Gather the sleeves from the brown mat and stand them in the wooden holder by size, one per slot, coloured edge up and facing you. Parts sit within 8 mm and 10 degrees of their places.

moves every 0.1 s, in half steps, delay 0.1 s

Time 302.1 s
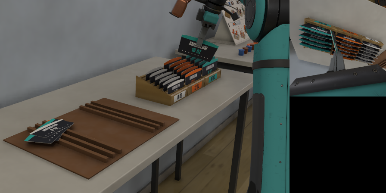C520 R554568580476596516496515401000

R491482578493420464500
R490484575492418471500
R493486575492414476500
R498490577494414483500
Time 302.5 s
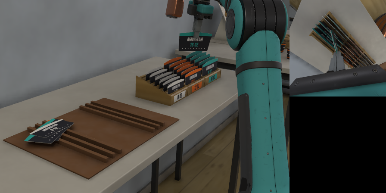C520 R552565594493600505544508410000

R502496575497420489500
R503504559498444496500
R502512540500468497500
hold
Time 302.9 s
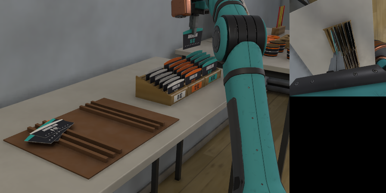C520 R552564606499600500579501439000

R502504504
hold
hold
R500508497
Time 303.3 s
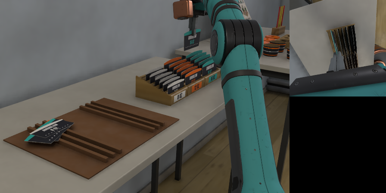C520 R552566609500600500582500443000

R500522497
R500544497
R500558497
R500556497
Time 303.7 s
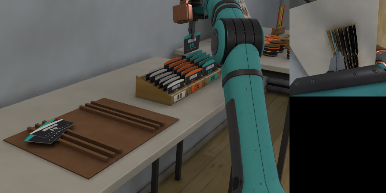C520 R552571609500600500582500443000

R500542497
R500532497
R501532496
R501536499
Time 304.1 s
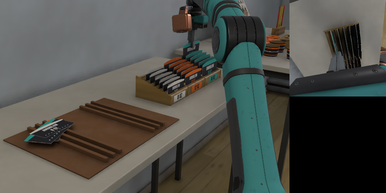C520 R552579609500600500582500443000

R503536497
R501528499
R500518497
R500508497
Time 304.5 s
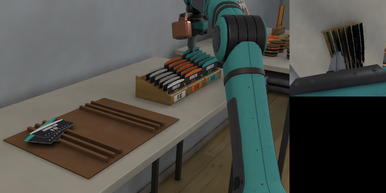C520 R552585609500600500582500443000

R500502497500500500510
hold
hold
hold
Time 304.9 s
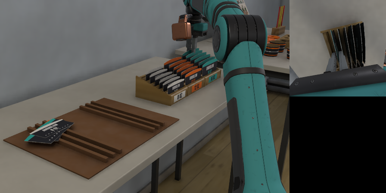C520 R552586609500600500582500443010

hold
hold
R501484496
R498468493
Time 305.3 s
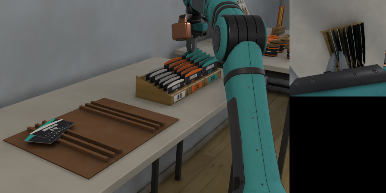C520 R552586609500600500582500443010

R483448474
R464438451
R435450414500498500500
R414470386
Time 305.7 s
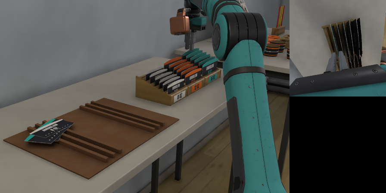C520 R547577603500600500582500443010

R402492367
R395502360500500500503
R393506356
R392510355499498501508
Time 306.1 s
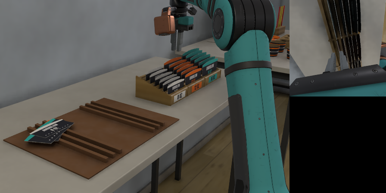C520 R532577584501600500583500444013

R392510355
R390512353499498501508
R390514353
R390516353500500500508
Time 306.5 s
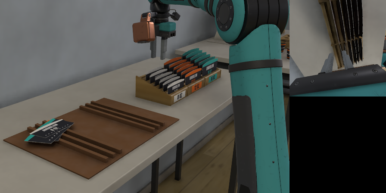C520 R512580557501600500583500444029

R392516355
R390518353499498501507
R390518353
R390520353499498501507
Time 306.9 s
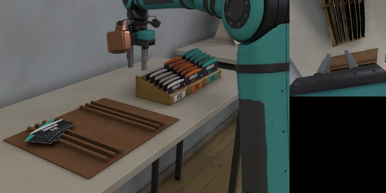C520 R496583536501600501583500445044

R390520356
R390522356499500501506
R389524355
R389526355499498501503
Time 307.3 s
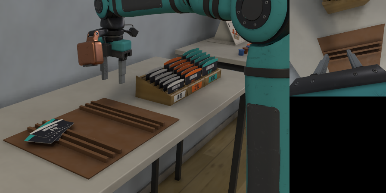C520 R477587512501600500583499445057

R389526355
R390530356
R392534357
R395536363
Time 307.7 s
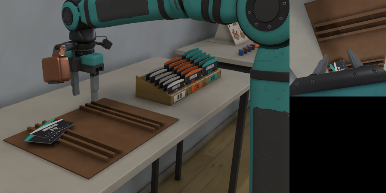C520 R459592488501600501584499446060

R409540381
R427540405
R453536438
R476528467
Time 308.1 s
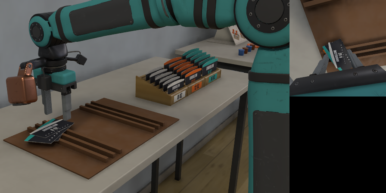C520 R444599469501600501584499446060

R491516489
hold
hold
hold
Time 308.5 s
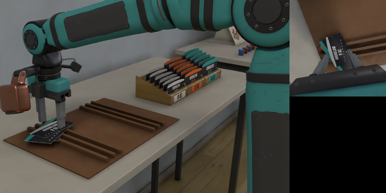C520 R442602467501600500584500446060

hold
hold
hold
R503498500
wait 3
R500508500
R500516500
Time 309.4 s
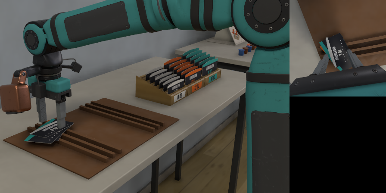C520 R443602467500600500584500446060

R501518499
R501512499
hold
hold
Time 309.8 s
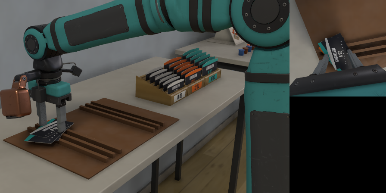C520 R442605467501600500584499446060

hold
R503498500501500501492
hold
R503498500500500500492
hold
